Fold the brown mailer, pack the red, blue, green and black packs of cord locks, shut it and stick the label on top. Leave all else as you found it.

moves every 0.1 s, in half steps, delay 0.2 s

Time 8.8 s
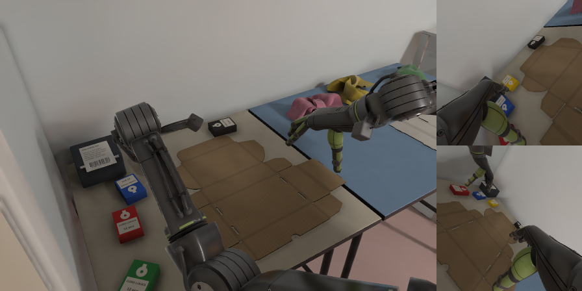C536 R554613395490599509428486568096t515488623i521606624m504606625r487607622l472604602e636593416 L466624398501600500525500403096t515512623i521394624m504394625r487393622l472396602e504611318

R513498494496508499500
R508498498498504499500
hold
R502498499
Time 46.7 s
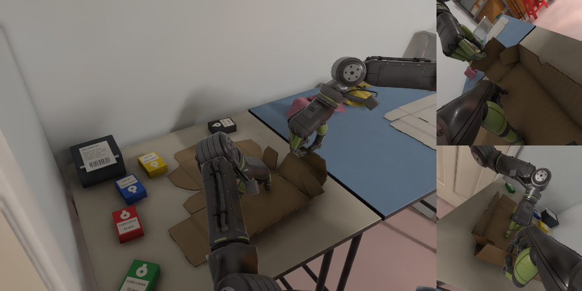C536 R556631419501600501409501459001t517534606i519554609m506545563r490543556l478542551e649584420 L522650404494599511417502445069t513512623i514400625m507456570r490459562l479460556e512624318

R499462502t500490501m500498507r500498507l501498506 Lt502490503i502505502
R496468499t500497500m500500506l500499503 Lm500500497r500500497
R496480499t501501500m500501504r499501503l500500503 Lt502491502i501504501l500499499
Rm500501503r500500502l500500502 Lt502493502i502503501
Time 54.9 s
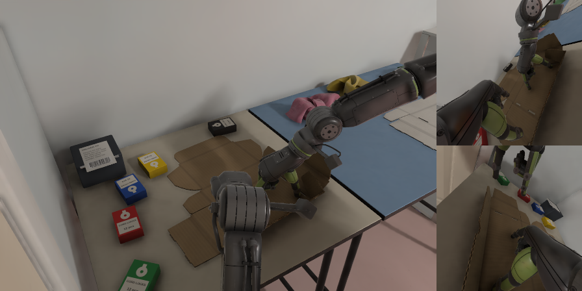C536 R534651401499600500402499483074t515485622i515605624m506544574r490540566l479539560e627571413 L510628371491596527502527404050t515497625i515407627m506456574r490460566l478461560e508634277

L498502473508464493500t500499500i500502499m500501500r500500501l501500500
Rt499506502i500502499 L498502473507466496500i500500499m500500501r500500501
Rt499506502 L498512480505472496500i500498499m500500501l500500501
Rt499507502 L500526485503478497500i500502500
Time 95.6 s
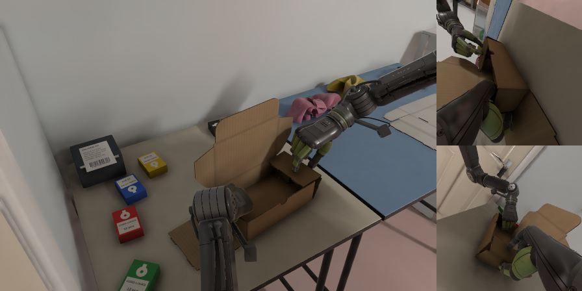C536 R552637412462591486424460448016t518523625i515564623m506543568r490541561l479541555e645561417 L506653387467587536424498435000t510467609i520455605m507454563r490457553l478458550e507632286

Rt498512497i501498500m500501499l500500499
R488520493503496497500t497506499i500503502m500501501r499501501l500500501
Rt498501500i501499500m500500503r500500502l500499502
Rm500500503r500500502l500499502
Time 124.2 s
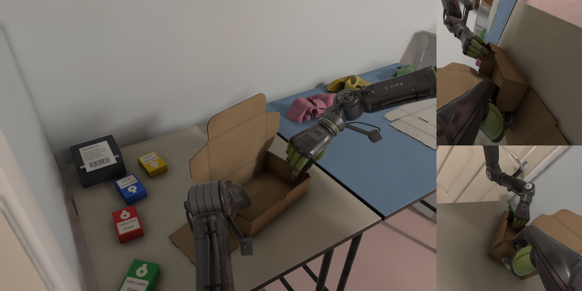C536 R551644414466594492429469436000t516538622i517557623m507547563r490543556l478542551e648576419 L505652388470589534424499434000t510467609i520454605m506454563r490456555l478458551e506631288

R491494497512514486500t502513495i501489495
R493490496509512489500t500509497i498493497
R495488497506508492500t500508498i499495498
R498492499503504497500t501507498i500497499
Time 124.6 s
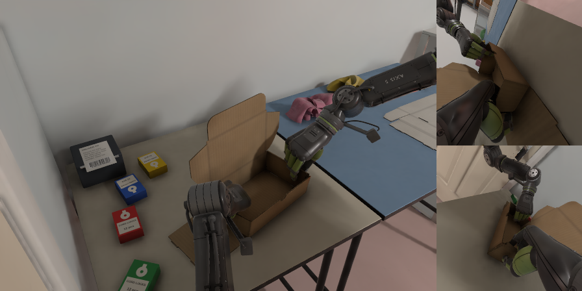C536 R550644414479598503420484442000t516537622i519556623m507546562r490543556l478542551e643564417 L505652388470589534424499434000t510467609i520454605m507454563r490457555l478458551e506631288

Rt502506498i500498499
Ri500498499
Rt502510497i500494498
Rt502512497i501491498
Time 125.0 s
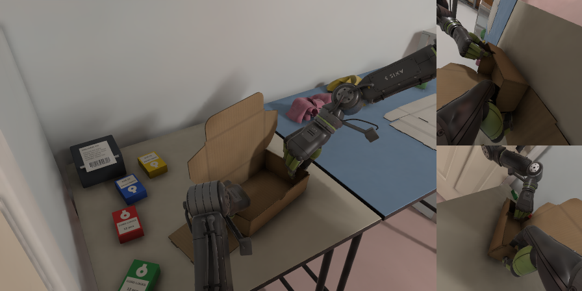C536 R550643414483598507417489445000t515536623i517557623m507545563r490543556l478542551e641560416 L505652388470589534425500434000t510467609i520454605m507454563r490457555l478458551e506631288

Rt502514496i501489497
R499498498505504503500i502491497
R499498496510508505500t502511497i501494498
R499498496515512508500t502507498i500497499
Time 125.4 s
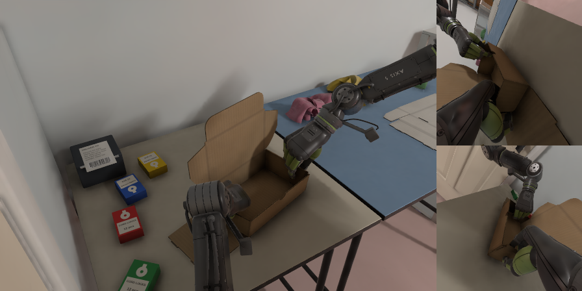C536 R550643414482598507417489445000t515537623i516556624m507545563r490543556l478542551e641560416 L505652388470589534425500434000t510467609i520454605m507454563r490457555l478458551e506631288

R500498494519516509500t502504499i500499500
R500498494522518510500t500502500i500499500
R500496494524518511500t500500499i501500500
R501496496522518512500t500500499i500501499
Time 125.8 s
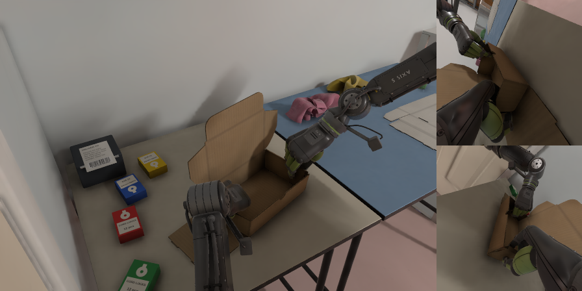C536 R550643414479595521413491452001t514535624i516557624m507545563r490543556l478542551e640552413 L505652388470589534425499434000t510467609i520454605m507454563r490457555l478458551e506631288

R501498496520520511500t501503499i500499499e470468476
R503498497514524504500t501501500i500501500e470476478
R505498496508528500500t502495500i500506501m500500501r500500501l500500501e473480479
R507500496505530496500t502492500i499509501m500498504r500498504l501498503e470482478
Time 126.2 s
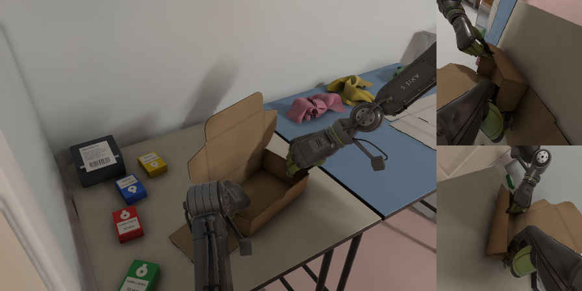C536 R550642413476589538407491464004t513533624i517559624m507545563r490543556l478542551e633544408 L504652388470589534425500434000t510467609i520454605m507454563r490457555l478458551e506631288

R507498496503532495500t502492500i498509500m500500506r500499503l500499503e467482475
R507498496499532496500t500493500i498509500m500500506r500498506l501498505e470486476
R505498494497532497500t500494501i499509500m499500506r500499505l500499503e475490480
R505498494495530497500i500507500m499499505r500499505l500500503e481496487
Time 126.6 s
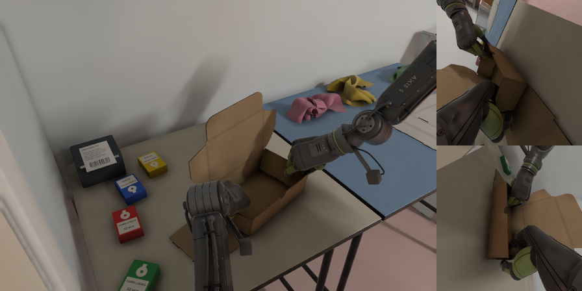C536 R551642413487588545402494482016t515526624i516569625m507544567r490541559l478540553e629542404 L504652388470589534424499434000t510467609i520454605m507454563r490456555l478458551e506630288

R504498493491530499500t500496500i500507499r500500502l500500502e484498490
R504498493489530499500i500504500r500500502e491502497
R503498495489530499500m500500501l501500501e492508500
R503498495489530499500i500499500l501500501e495512506
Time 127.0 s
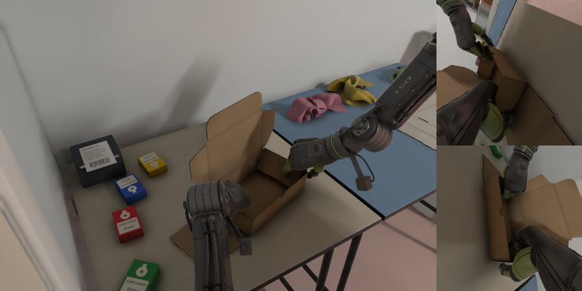C536 R552642412499590543400496505027t515520625i515579625m506544573r490540565l478540557e625540401 L504652388470589534424499435000t510467609i520454605m507454563r490456555l478458551e506631288

R503498495491530499500i500499500e496516507
R500498494492530500500t501505500i501493500m500500499r500500499e497522509
R500500494492532500500t501509499i501488500m500500497r500500497l500500498e495526512
R500498494492532500500t501509499i501488500e496528514
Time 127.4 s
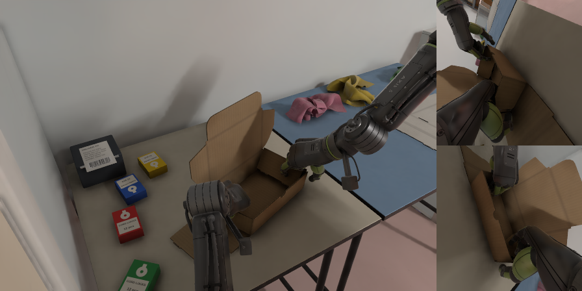C536 R552642410508593535404498528030t515518624i515583625m506544574r490540566l479540559e624542402 L504652388470589534424499435000t510467609i520454605m507454563r490456555l478458551e506630288

R499498496492530502500t500494500i500499500m500500501r500500501l500500501e496530514
R499498496493530504500t499491501e498534515
R497498497491530505500i499504500e501536516
R496498499489530505500r500500501e501538516
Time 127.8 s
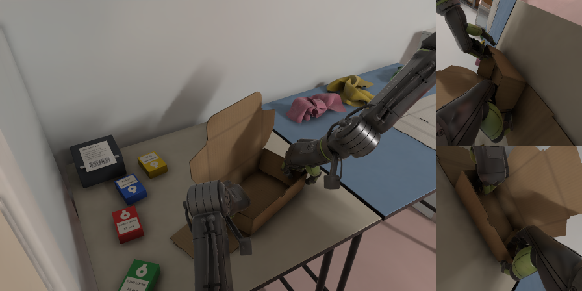C536 R552642409515595527413500549019t516525623i516574625m506544572r490540564l479540557e623548405 L504652388470589534424499435000t510467609i520454605m507454563r490456555l478458551e506630288

R496498499489528505500t500501500i499500500e503538516
R498498501490522507500t500507499i500495499r500500499e510538518
R499498502490518507500t501513498i501488498m500500497r500500497l500500498e514538519
R499498504490512507500t501521495i502479496
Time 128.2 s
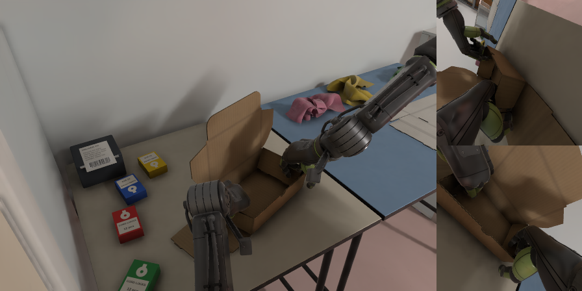C536 R550642408516597517426501567028t515517624i515578625m506544574r490540566l479540559e624556408 L504652388470589534424499435000t510467609i520454605m507454563r490456555l478458551e506630288

R500498506490506509500t503529491i504472492m500500497r500500497l501500497
R502498506492502509500m500500497r500500497
R501498504494500506500t501508498i501493498m500500497r500500497l501501498
Rt499499502i498502502m500500497r500500497l500501498
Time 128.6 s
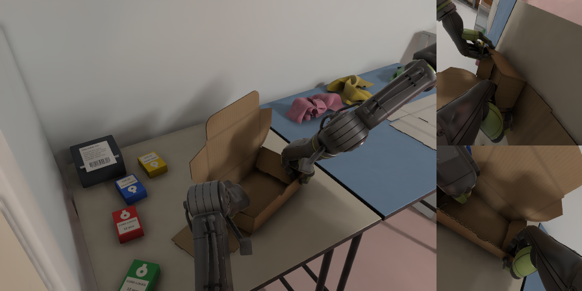C536 R550642408512599508432502574000t516539620i518556621m506544571r490540563l479540557e627561412 L504652388470589534424499435000t510467609i520454605m507454563r490456555l478458551e506630288

Rt499491504i497510504m500500497r500500497l500500498
Rt500490503i498510503m500500497l500500498
Rt500496502i499505502m500500499r500502499
Rt500489501i499510501m500500509r499502506l500499506
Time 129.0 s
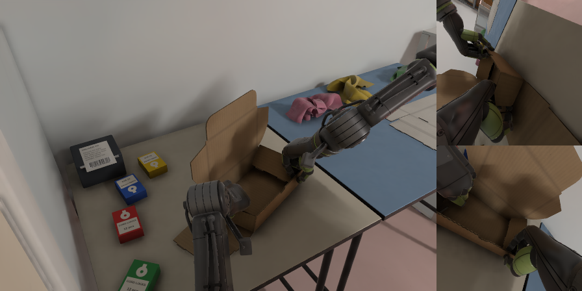C536 R549642409509599505432502574001t515536623i516559623m506544566r490540559l479540554e629562412 L504652388470589534424499435000t510467609i520454605m507454563r490456555l478458551e506630288

Rt499491501i498511502m500500509r500500508
Ri498511501r500499506
Rr500500502
Rt500499500r500500501 L502498499500500500500
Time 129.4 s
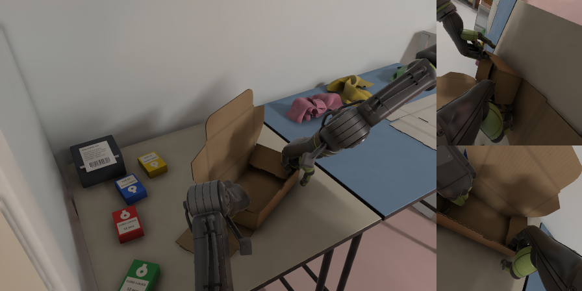C536 R549642409509599505432502574015t515526624i515569625m506543573r490541564l478539558e629562412 L504652388470589534424499435000t510467609i520454605m507454563r490456555l478458551e506630288

Ri500501500
hold
Ri500499500
hold
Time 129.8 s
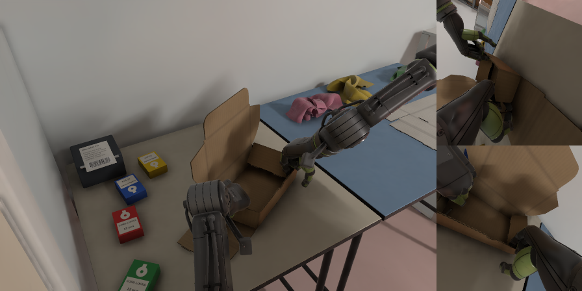C536 R549642409509599505432502574020t515524624i514574626m506544574r490540566l478539559e629562412 L504651388469589534425499434000t510467609i520454605m506454563r490457555l478458551e506630288

Ri500498500
Ri500498500
R501498502500498500500i500497500 L504504499
R499498502502494499500i500497500
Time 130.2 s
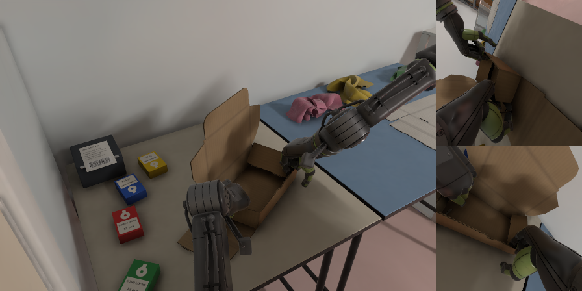C536 R549642409509599505432502574020t515524624i515573626m506544574r490540566l478539559e629562412 L504651388470589534425499434000t510467609i520454605m506454563r490457555l478458551e506630288

R499498502
Ri500498500 Lt506478486
Ri500499500 L504504499
L502498499500500500500
